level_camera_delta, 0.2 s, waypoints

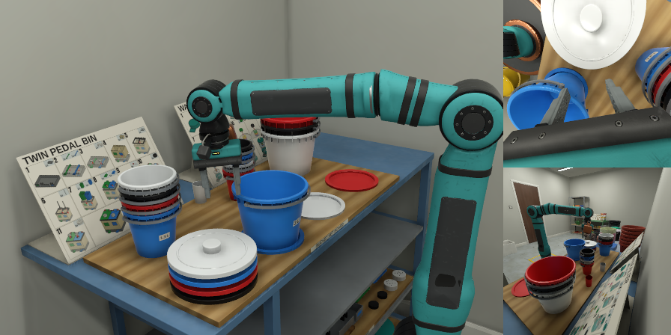R -91 528 1177, 7 100 1, -100 7 0, 62. Camera 722, -2 37 93, 100 4 0

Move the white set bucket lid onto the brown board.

R482524432499487506500
